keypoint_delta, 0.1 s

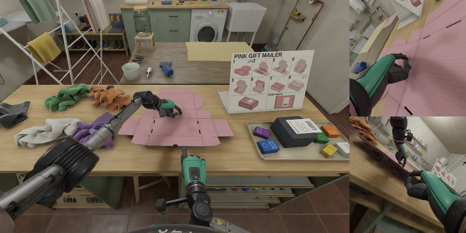R 49 547 254, 0 85 53, 0 -53 85, 0, tips 33 78 94, 28 109 122, 6 40 64, -10 37 59, -22 37 55. L -26 566 514, 5 100 3, -77 6 -63, 0, tips 33 -78 94, 29 -111 121, 6 -40 64, -10 -37 59, -22 -38 54. Base. Head 0 46. Camera 572, 0 73 68, 100 0 0

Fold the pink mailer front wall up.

R502452526498506486498509487t500501500i500502499m500500500r500500501l500500500 L502513499490499493490501492t500500500i500516504m500500500r500500500l500500501 B500500500 E501500
